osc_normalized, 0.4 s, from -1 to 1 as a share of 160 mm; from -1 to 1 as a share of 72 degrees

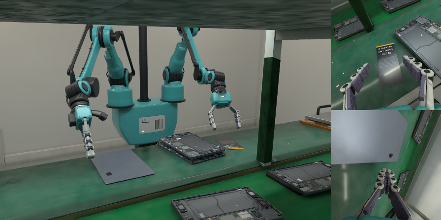R 746 -507 59, 71 0 -71, 71 0 71, 0. L 716 77 64, 63 -22 -74, -33 -94 0, 95. Camera 1630 -668 403, -87 43 -22, 44 90 0

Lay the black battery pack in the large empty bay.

[0.000, 0.000, 0.000, 0.000, 0.000, 0.000, 1.00, 0.111, -0.046, -0.217, 0.000, 0.000, -0.003, -0.64]
